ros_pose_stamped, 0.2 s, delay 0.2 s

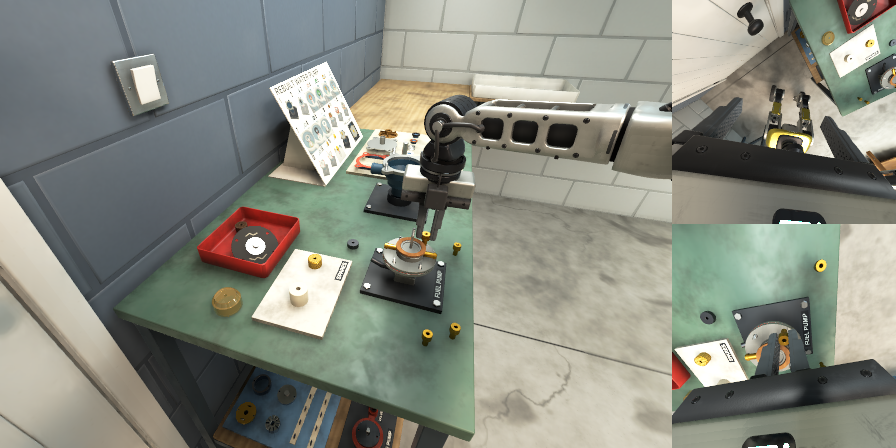R 470 -388 101, 0 0 -100, -66 -75 0, 14. L 380 136 458, 0 0 -100, 0 -100 0, 110. Base. Head -25 36. Camera 119 -37 458, 73 -34 -59, -42 -91 0
right_pose: {position: {x: 0.4702, y: -0.3881, z: 0.1012}, orientation: {x: -0.937, y: 0.350, z: -0.001, w: 0.001}}
right_gripper: {position: 0.0140}
left_pose: {position: {x: 0.3802, y: 0.1357, z: 0.4576}, orientation: {x: 1.000, y: 0.000, z: 0.001, w: 0.000}}
left_gripper: {position: 0.1100}
base: {forward: 0.0000, left: 0.0000, turn_left: 0.000}
head: {pan: -0.437, tilt: 0.628}

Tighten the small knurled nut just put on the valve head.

right_pose: {position: {x: 0.4704, y: -0.3883, z: 0.1012}, orientation: {x: -0.799, y: 0.602, z: -0.002, w: 0.000}}
right_gripper: {position: 0.0000}
left_pose: {position: {x: 0.3803, y: 0.1357, z: 0.4574}, orientation: {x: 1.000, y: 0.000, z: 0.001, w: 0.000}}
base: {forward: -0.0002, left: 0.0000, turn_left: 0.000}
